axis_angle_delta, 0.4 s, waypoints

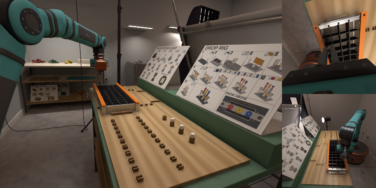R 609 629 118, 0 -1 -100, 98 -18 0, 12. Camera 314 -360 299, 52 81 -27, 85 -53 5

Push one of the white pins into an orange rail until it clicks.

position: -1.6 7.0 -1.5; rotation: 0.97 0.22 0.13 0.3; gripper: 0.0
